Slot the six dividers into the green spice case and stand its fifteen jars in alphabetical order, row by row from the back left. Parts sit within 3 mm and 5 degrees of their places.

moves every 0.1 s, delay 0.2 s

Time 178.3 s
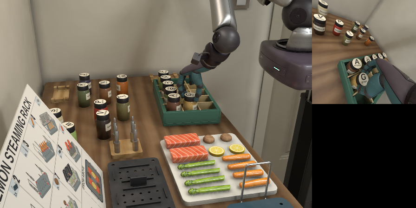C525 R529615511502600501430500571034t516521624i524570625m506570625r490543556l478542551e549505558

Rt501500500i500499500m500499500
R501498500t500498500i500502500m500502500
R501494500t500496500i500505500m500505500
R501482500t500491500i500512500m500512500r500499502l500499501
R498470502t499491500i500511500r500500504l501497503
R483466511t499495500i500507500r500499504l500499504e530474512
R466471521t499499500r500497504l500499503e531480518
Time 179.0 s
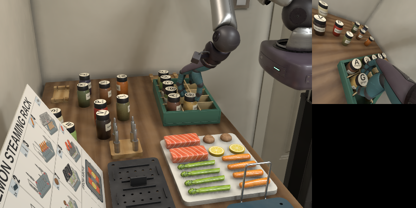C525 R529612510502600501430500571050t516513625i524578625m506579625r490542557l478541551e552501559

R449482530t500501500r500498504l501499505e525492521
R440493535t500501500r500499505e515503520
R436500537l501500504e507510518
R435504538e500515515
R435505538e496518513
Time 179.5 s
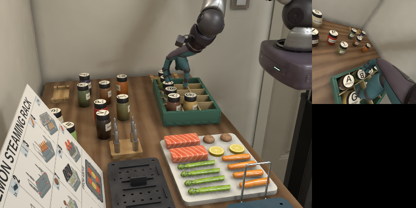C525 R513604519502600501430501571056t515511625i524582625m506583625r490540565l479539558e560498566

R435505539e493520511
R435506539e490522508
R435506538500500502500e487524506
R435506537e484526504
R435506537e482528501
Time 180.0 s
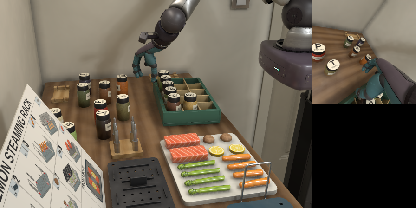C525 R487606535502600501430501571056t515511625i524582625m506583625r490540566l479539560e557506570

R435506538e480531499
R434506537
R434506537
R435506537499501501500
R435506536
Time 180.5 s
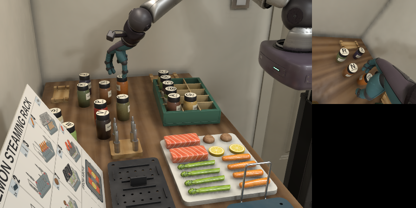C525 R460608549501600501429500571056t515511625i524582625m506583625r490540566l479539560e550518570

R436506535
R445506530
R456505524
R473503515
R486501507
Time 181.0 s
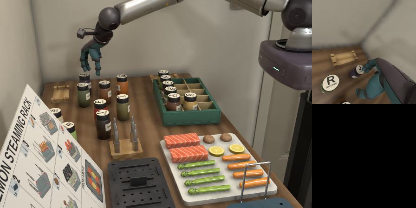C525 R435611564501600499430501571056t515511625i524582625m506583625r490540566l479539560e539534562

hold
hold
hold
hold
R501507499t500505500i500495500m500495500
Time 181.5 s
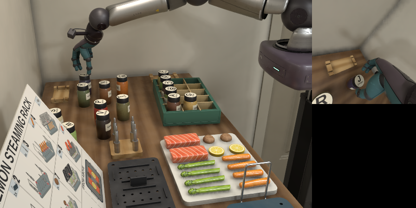C525 R430612567501600500430501571056t515511625i524582625m506583625r490540566l479539560e537537559

R502514500
R502518500t500505500i500495500m500495500
R501517500t500504500i500495500m500495500
R501513500t500504500i500495500m500495500
Rt500504500i500495500m500495500
Rt500504500i500495500m500495500
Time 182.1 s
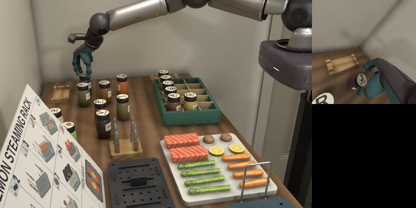C525 R430617567501600500430501571043t515517625i524575625m506575625r490540566l479539560e536540559

Rt500499500i500495500m500495500
Ri500495500m500499500
Rt500504499i500499499m500498499
R502500499t500513498i499498499m500497498r500500499l500500499
Rt501517497i499496499m500494498r500500497l500500497
